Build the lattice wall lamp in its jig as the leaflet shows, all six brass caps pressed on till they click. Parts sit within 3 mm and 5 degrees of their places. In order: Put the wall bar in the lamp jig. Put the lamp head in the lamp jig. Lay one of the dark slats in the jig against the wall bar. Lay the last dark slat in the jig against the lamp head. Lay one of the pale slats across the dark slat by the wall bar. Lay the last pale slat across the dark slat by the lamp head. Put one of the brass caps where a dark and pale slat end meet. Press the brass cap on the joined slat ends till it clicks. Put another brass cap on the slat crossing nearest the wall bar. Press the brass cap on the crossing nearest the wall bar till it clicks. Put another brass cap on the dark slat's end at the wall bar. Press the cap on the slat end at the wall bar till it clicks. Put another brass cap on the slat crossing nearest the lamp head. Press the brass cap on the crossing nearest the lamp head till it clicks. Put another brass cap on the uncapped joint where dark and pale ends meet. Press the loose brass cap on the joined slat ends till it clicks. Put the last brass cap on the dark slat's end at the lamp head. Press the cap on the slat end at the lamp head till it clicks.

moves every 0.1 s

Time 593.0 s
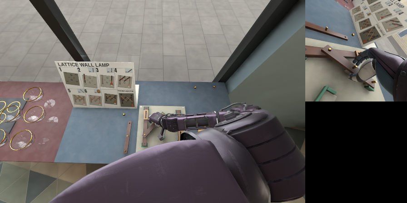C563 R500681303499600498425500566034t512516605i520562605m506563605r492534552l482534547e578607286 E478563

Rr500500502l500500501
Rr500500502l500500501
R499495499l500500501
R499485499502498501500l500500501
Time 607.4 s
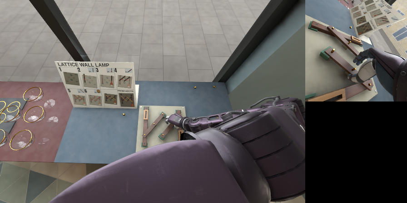C563 R525677301499600506421496562036t513515605i520564606m505564605r492535554l482534549e594589284 E478563

R514475496515479498500l500500501
R520481496516476495500l500500501
R524487495515476492500
R525492496514476489500
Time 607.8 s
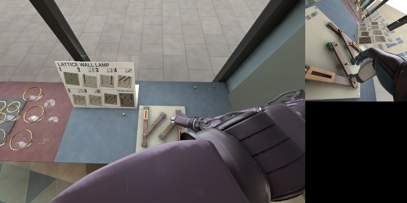C563 R533668300500596527406491532036t513515605i520564606m505564605r492534555l482533550e600578283 E478563

R525496496512477486500
R525499496510477483500
R524500496506478481500
R524500497503478479500
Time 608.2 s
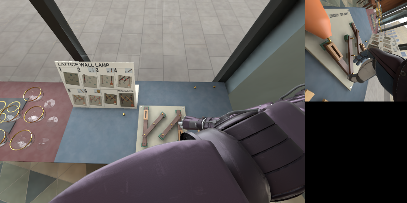C563 R544667299510590542401511499036t513515605i520564606m505564605r492534555l482533550e601570284 E478563

R524500498500478479500
R524500498497479479500
R523500498493479481500
R522500498490480483500
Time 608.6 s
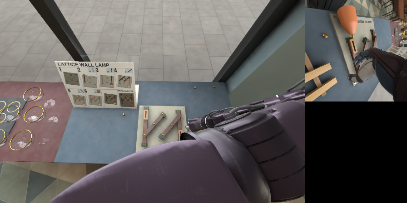C563 R555667298522587544413538468036t513515605i520564606m505564605r492534555l482533550e602565286 E478563

R522500498488480486500
R523500497486479488500
R525499498484478490500
R525499498482477493500
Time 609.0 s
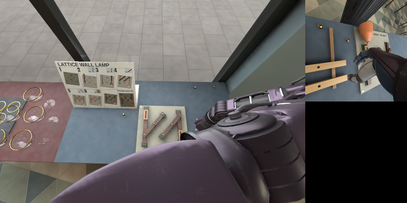C563 R566667297526590535435543437036t513515605i520564606m505564605r492534555l482533550e602562287 E478563

R526499498482477496500
R527500498482476499500
R528501498482475502500
R528504498482475505500
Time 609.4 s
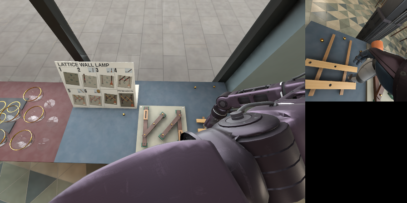C563 R577667296518597518463524410036t513515605i520564606m505564605r492534555l482533550e601563289 E478563

R527508499484477507500
R524512499488479508500
R518514499491482508500
R510514499494487506500
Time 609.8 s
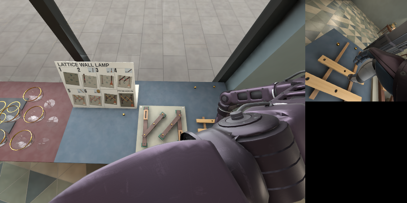C563 R587672295504600503490504401036t513515605i520564606m505564605r492534555l482533550e598569290 E478563

R504511500496491504500
R501506500
hold
hold
